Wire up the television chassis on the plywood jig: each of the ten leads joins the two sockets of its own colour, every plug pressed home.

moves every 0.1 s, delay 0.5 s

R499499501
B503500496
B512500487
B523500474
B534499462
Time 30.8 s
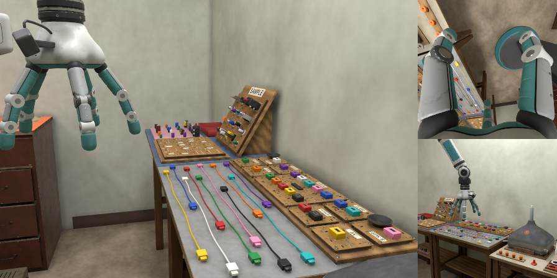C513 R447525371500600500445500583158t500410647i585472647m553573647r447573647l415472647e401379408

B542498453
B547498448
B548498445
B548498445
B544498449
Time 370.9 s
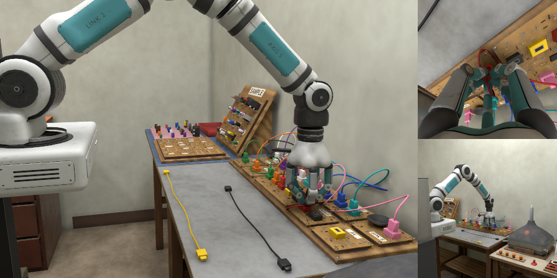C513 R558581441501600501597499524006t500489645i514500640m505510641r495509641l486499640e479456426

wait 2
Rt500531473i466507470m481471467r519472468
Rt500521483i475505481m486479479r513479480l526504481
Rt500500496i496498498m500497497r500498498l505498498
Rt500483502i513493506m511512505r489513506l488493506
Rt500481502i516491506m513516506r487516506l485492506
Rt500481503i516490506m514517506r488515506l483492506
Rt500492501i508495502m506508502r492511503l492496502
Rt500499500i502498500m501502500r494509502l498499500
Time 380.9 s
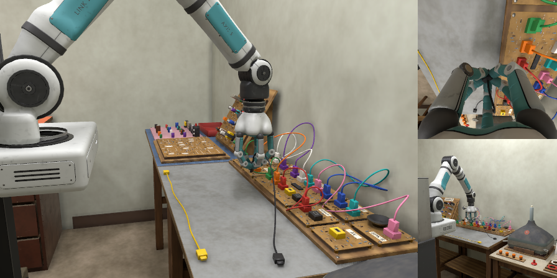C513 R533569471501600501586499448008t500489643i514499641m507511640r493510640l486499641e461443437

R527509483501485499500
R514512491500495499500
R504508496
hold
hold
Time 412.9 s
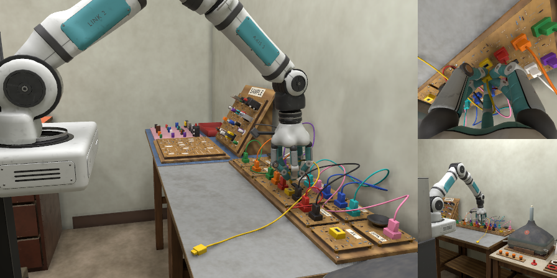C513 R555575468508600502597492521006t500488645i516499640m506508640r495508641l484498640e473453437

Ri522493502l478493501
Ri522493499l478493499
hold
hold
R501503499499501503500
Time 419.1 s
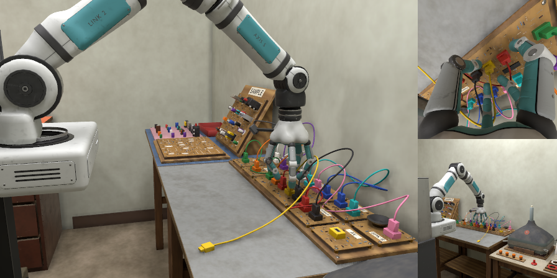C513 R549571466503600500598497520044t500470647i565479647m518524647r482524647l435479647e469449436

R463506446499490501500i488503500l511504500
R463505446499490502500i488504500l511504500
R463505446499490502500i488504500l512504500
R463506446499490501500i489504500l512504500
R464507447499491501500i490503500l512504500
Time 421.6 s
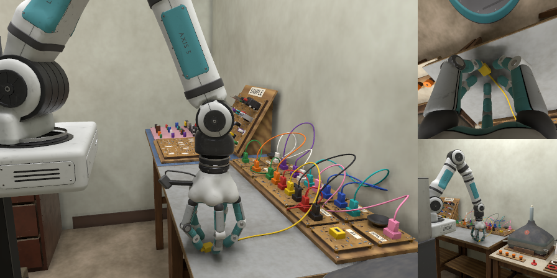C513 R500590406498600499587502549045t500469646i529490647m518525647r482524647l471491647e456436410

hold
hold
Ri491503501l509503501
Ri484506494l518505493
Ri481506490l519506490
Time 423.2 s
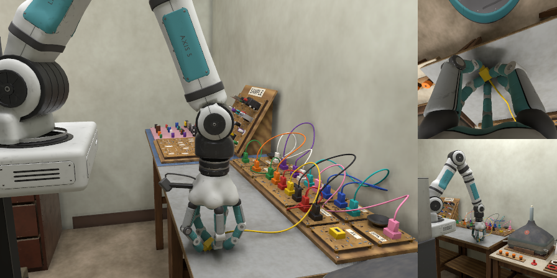C513 R500590406498600499587502549044t500470646i515498641m518525647r482524647l486499641e457436410

hold
hold
hold
Rt500509501m494492501r506492500
Rt500518500m494491500r507490500
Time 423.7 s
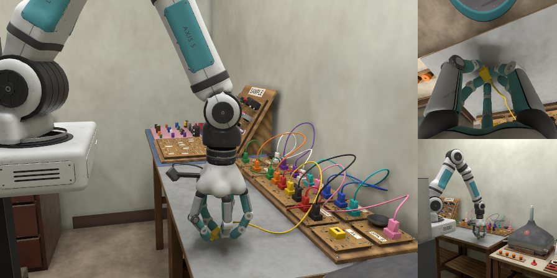C513 R504585409498600499587502549044t500470646i515498641m518525647r482524647l486499640e454434412

Rt500527489m488483490r512484490
Rt500531482m488483490r512484490
Rt500528481i482498489m489484488r511484488l517498489
Rt500517489i481499489m490484487r509484487l518498489
Rt500516490i481499488m491484487r508483487l519499488
Rt500515490
Rr508485488
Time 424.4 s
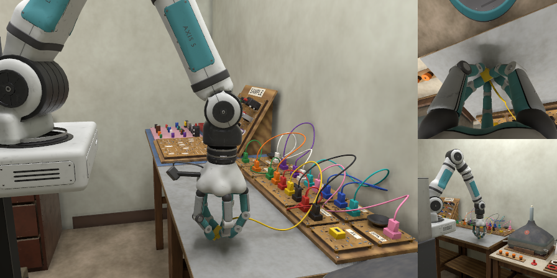C513 R504585409498600499587502549019t500483647i515500640m510514644r490514644l486501639e454434412

hold
hold
hold
hold
hold
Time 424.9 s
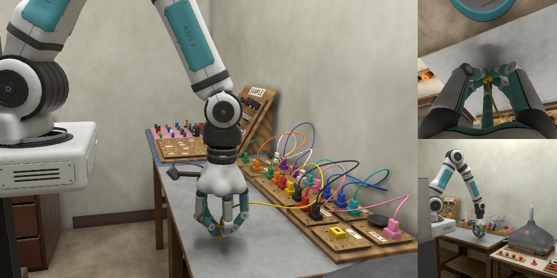C513 R504585409498600499587502549008t500489644i515499640m507511641r493511641l486499640e454434412

hold
R500491499
R502481499500501500500
R512470499501503499500
R525464500501505499500
R541473500502507499500
R554486500502509498500
R560495500502510498500
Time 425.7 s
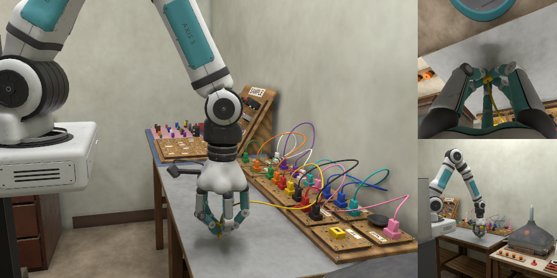C513 R505581408498600499587502549008t500489644i515499640m507511641r493511641l486499640e451433412

R561498500502510497500
R560499500502510497500
R559500500502509497500
R557502500501507497500
R551505500501505498500
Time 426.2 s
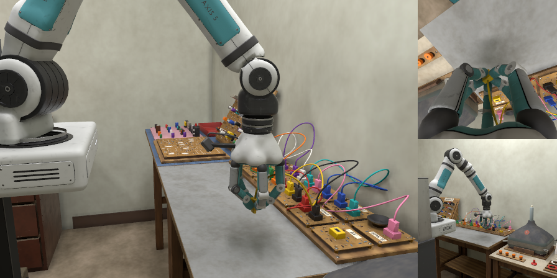C513 R532570409502600503594497534008t500489644i515499640m507511641r493511641l486499640e456435411

R534508501
R517510500
R505506500
hold
R499499500500500499500
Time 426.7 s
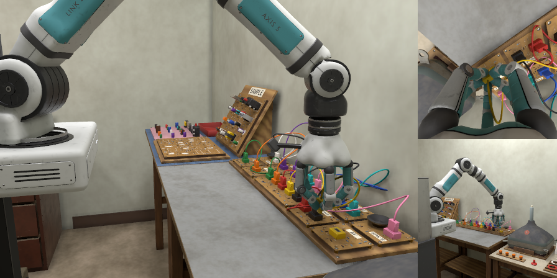C513 R561571408505600505597494521008t500489644i515499640m507511641r493511641l486499640e474450410

hold
hold
R499505500
R499510501
R500512501
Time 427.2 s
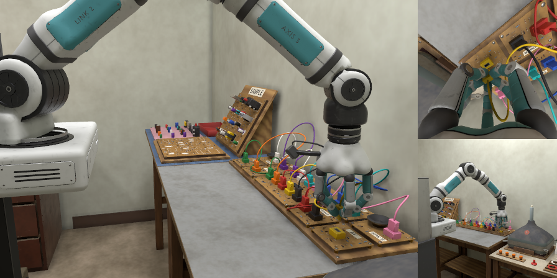C513 R566574408506600505598493521008t500489644i515499640m507511641r493511641l486499640e478454410

R500510500
R499507500
R499505500
R499504500
R499503500
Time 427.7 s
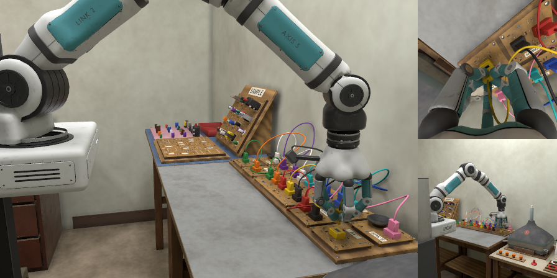C513 R566578409506600505598493521008t500489644i515499640m507511641r493511641l486499640e479455410

R499503500
hold
hold
Rt500507496i492499498m496493496r504493496l507498499
Rt500520486i476504485m486479482r514479482l523503486
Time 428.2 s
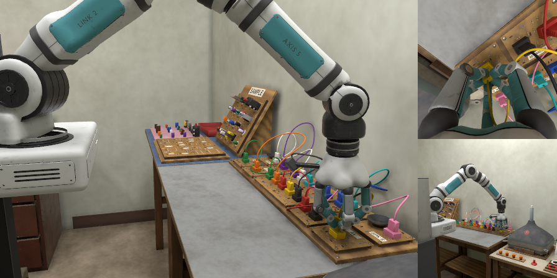C513 R566581409506600505598493521008t500489644i515499640m507511641r493511641l486499640e480457410

Rt500529474i465507469m479470466r521470466l534506470
Rl535506469
R499503499m480471467r520471467
R499505499t500529475
R499507500
R499509500
R499511500
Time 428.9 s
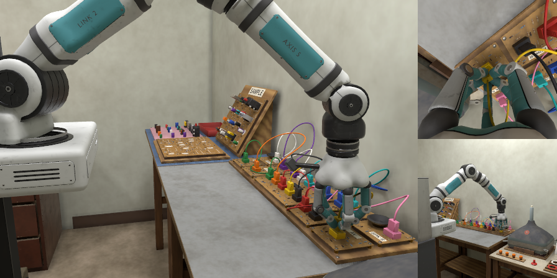C513 R566581409506600505598493521006t500489644i514499641m506510641r494509641l486499640e480457410

R499512500
R499513500
R499513500
R499515500
R499518500
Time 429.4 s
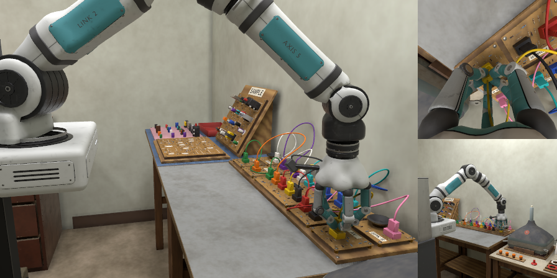C513 R566582409506600505597493521006t500489643i515499640m506510641r494509641l486499640e481458410

R499520499
R499522499
R499525499
R502502499500500500500
hold
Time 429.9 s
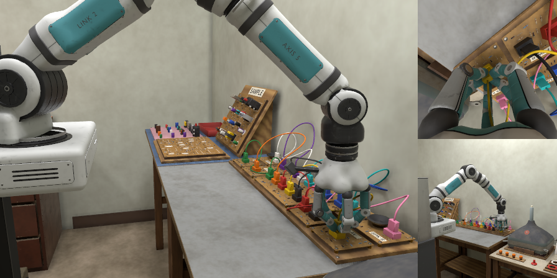C513 R566583409507600504597492521006t500489643i515499640m506509641r494509641l486499640e481458410

hold
hold
hold
hold
R502501499i465508469r520472467
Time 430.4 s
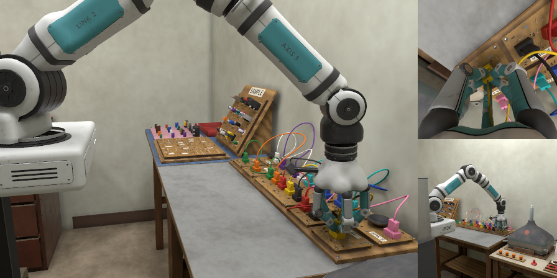C513 R566582409507600504597492521006t500489643i515499640m506509641r494509641l486499640e481458410

R502500499t500522483i472506479m485478477r515478477l527505479
Rt500500496i494499496m498497495r502497495l506498496
Rt500480503i515492505m512516505r488516505l484492506
R501500499t500476503i520490506m516521506r484521506l479490506
Rt500475504i522490506m515521507r485521507l476491507
R498498499t500489501i512495503m508511503r492511503l488495503
R499496499t500498501i504499501l496499501
R499495500t500502500i499500500l501500500
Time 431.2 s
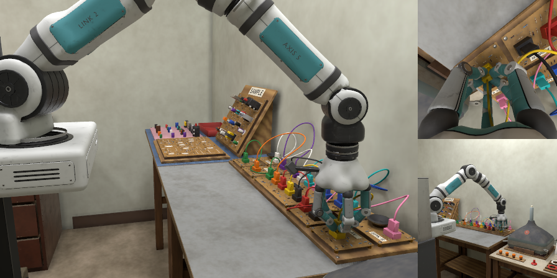C513 R567582409507600504597492521021t500479644i520495642m510514642r490514642l481495642e481458410

R499493500t500502500
R499489500
R498484499
R493481498
R485479496
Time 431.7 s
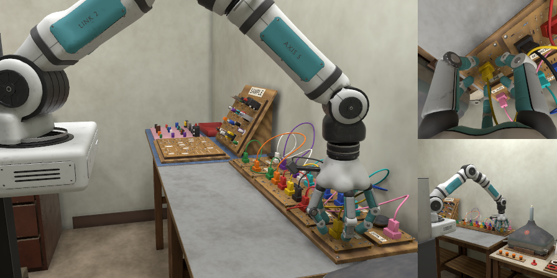C513 R567582409508600504597492521057t500463647i535489647m521529647r479529647l465488647e481457410

R466478491500500501500
R449478487
R440477485499500502500
R438476485498499504500
R439475485497499505500
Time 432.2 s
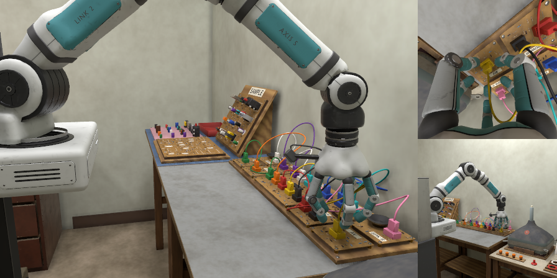C513 R563573408508600504597492521057t500464647i535488647m521529647r479529647l465488647e475451410

R443476485497499505500
R456485489
R472496493
R487501496500500502500
hold
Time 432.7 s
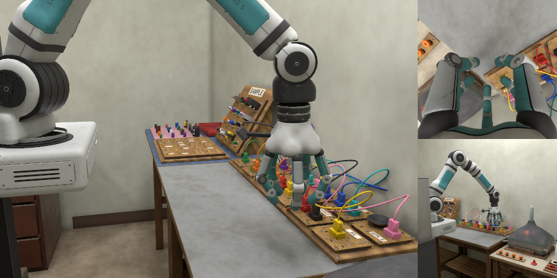C513 R529559400503600501597497522057t500464647i534488647m521529647r479529647l465488647e452433409

hold
hold
hold
hold
hold
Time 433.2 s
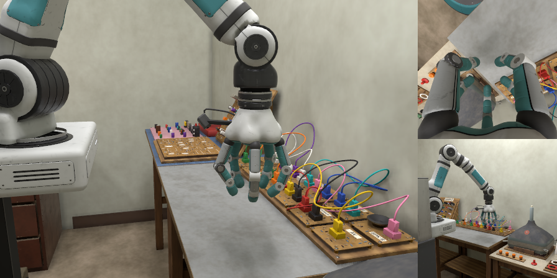C513 R519557397500600501597500523057t500464647i534488647m521529647r479529647l465488647e442429409

hold
hold
hold
hold
hold
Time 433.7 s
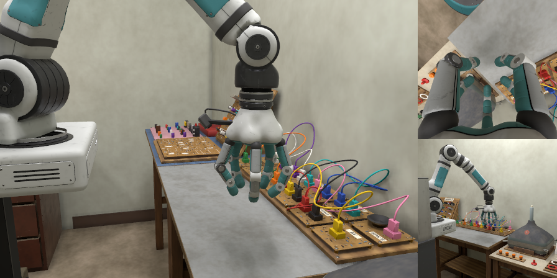C513 R519557398500600500597500523057t500464647i534488647m521529647r479529647l465488647e442429409

hold
hold
hold
